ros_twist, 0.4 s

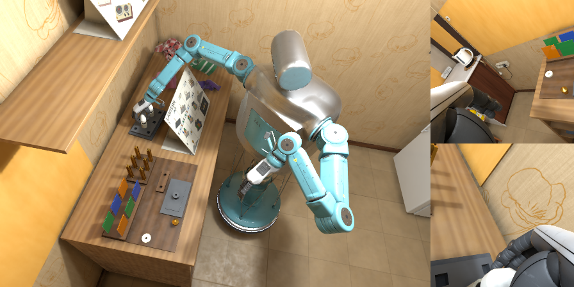R 436 -575 93, 0 0 -100, 95 -32 0, 29, tips 15 24 125, 24 67 126, 7 68 126. L 376 171 387, 0 0 -100, -100 0 0, 96, tips 15 12 123, 21 -106 124, 4 -106 125. Base. Camera 807 391 1271, -41 -41 -82, -77 63 7

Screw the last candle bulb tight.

right_twist: {linear: {x: 0.000, y: 0.001, z: -0.002}, angular: {x: 0.01, y: 0.01, z: -0.19}}
right_gripper: {position: 0.012}
right_thumb: {thumb_x: 0.002, thumb_y: 0.041, thumb_z: -0.011}
right_index: {index_x: -0.003, index_y: -0.006, index_z: -0.005}
right_middle: {middle_x: -0.002, middle_y: -0.007, middle_z: -0.007}
left_twist: {linear: {x: 0.000, y: 0.000, z: 0.000}, angular: {x: 0.00, y: 0.00, z: 0.00}}
left_gripper: {position: 0.096}
left_thumb: {thumb_x: 0.000, thumb_y: 0.000, thumb_z: 0.000}
left_index: {index_x: 0.000, index_y: 0.000, index_z: 0.000}
left_middle: {middle_x: 0.000, middle_y: 0.000, middle_z: 0.000}
cmd_vel: {linear: {x: 0.000, y: 0.000}, angular: {z: 0.000}}
